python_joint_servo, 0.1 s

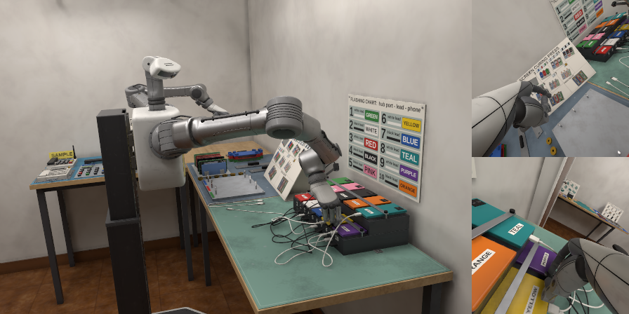R joints 91 64 -109 96 -106 84 -28, 588 -381 74, 14 1 -99, -11 -99 -2, 1, tips 18 38 122, 19 63 124, 7 48 73, -11 44 65. L joints 103 130 -98 131 -79 54 -173, 378 407 283, 0 0 -100, -97 23 0, 0, tips 27 -86 102, 31 -119 131, 6 -43 70, -10 -41 63. Torso joints 710. Base. Camera -4 -1508 633, 22 95 -24, 97 -24 -5
right.servo_j([1.590, 1.113, -1.911, 1.677, -1.847, 1.474, -0.488])
right.gripper.move(0.001)
right.move_thumb(0.018, 0.038, 0.122)
right.move_index(0.019, 0.063, 0.124)
right.move_middle(0.007, 0.048, 0.073)
right.move_ring(-0.011, 0.044, 0.065)
left.servo_j([1.799, 2.276, -1.705, 2.289, -1.383, 0.944, -3.014])
left.gripper.move(0.000)
left.move_thumb(0.027, -0.086, 0.102)
left.move_index(0.031, -0.119, 0.131)
left.move_middle(0.006, -0.043, 0.070)
left.move_ring(-0.010, -0.041, 0.063)
torso.move(0.710)
base.move(0.000, 0.000, 0.000)

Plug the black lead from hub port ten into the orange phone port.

right.gripper.move(0.000)
right.move_thumb(0.018, 0.042, 0.121)
right.move_index(0.019, 0.060, 0.122)
right.move_middle(0.007, 0.048, 0.071)
right.move_ring(-0.011, 0.045, 0.063)
left.move_thumb(0.027, -0.085, 0.103)
left.move_middle(0.006, -0.043, 0.069)
